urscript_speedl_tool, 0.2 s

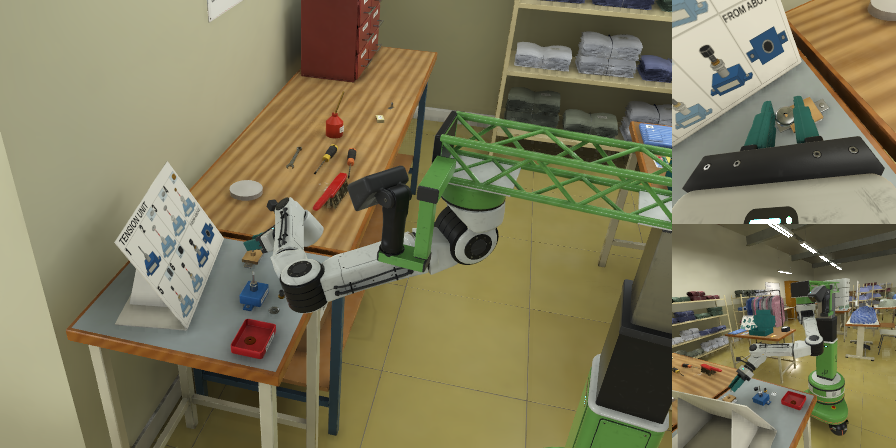R -210 1090 1579, -70 54 47, 56 0 83, 27. Base. Camera 1171, 1 54 84, 100 -3 0

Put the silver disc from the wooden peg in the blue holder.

speedl(in_tool([0.002, -0.138, -0.142, 0.19, 0.00, -0.13]), a=5)
rq_move(207)
set_base([0.000, 0.000, 0.00])
